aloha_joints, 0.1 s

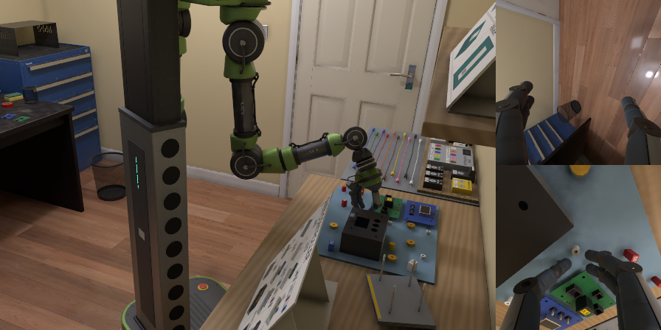R joints 41 -3 115 -24 -83 -130, 370 -507 902, 11 5 -99, 3 100 6, 20, tips 0 -19 146, 12 18 146, -12 18 146. L joints 81 -1 88 0 -83 -46, 217 648 765, 54 41 -74, -62 -40 -67, 126, tips 0 75 145, 12 -74 147, -12 -74 147. Torso joints 671. Base. Camera -723 -1295 1620, 56 72 -41, 80 -60 3
[1.406, -0.022, 1.530, 0.001, -1.450, -0.802, 1.00, 0.000, 0.075, 0.145, 0.012, -0.074, 0.147, -0.012, -0.074, 0.147, 0.708, -0.051, 2.000, -0.427, -1.456, -2.270, 0.16, 0.000, -0.019, 0.146, 0.012, 0.018, 0.146, -0.012, 0.018, 0.146, 0.671, 0.000, 0.000, 0.000]

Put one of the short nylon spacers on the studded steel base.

[1.406, -0.022, 1.530, 0.001, -1.450, -0.802, 1.00, 0.000, 0.075, 0.145, 0.012, -0.074, 0.147, -0.012, -0.074, 0.147, 0.710, -0.055, 1.979, -0.428, -1.432, -2.261, 0.15, 0.000, -0.019, 0.145, 0.012, 0.018, 0.146, -0.012, 0.018, 0.146, 0.671, 0.000, 0.000, 0.000]
